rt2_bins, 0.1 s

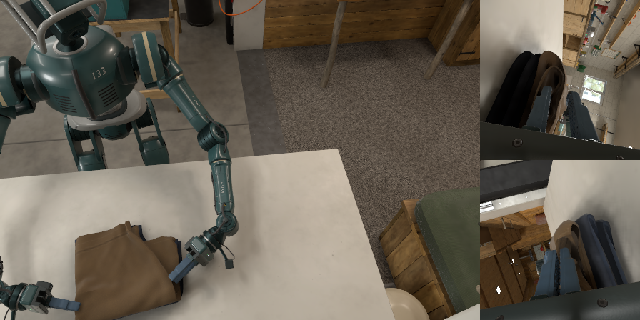R 674 -130 75, 39 89 -24, -10 -22 -97, 4. L 670 142 69, 46 -87 -19, 9 -17 98, 24. Base. Camera 1024 226 1086, -55 17 -82, 29 96 0

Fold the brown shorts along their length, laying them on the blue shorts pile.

0 128 128 128 128 128 128 255 128 131 129 128 128 128 200 128 128 128
